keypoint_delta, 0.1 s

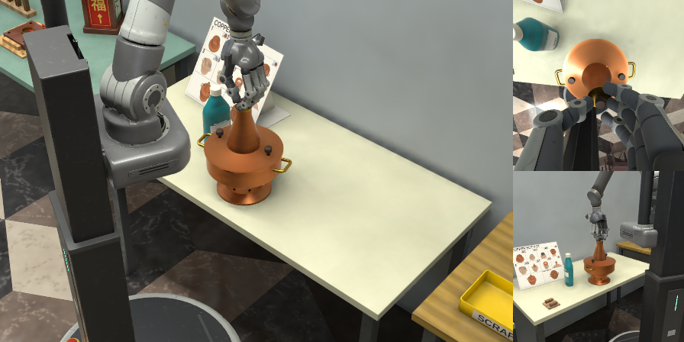R -38 1224 1792, 1 99 -11, 80 -7 -59, 21, tips 0 -20 176, 30 16 177, 0 24 180, -30 16 177. Base. Camera 1546, 0 64 77, 100 0 0

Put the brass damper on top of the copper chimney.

R500493500483502512517499488t500484500i500517501m500512499r500517501 B500500500
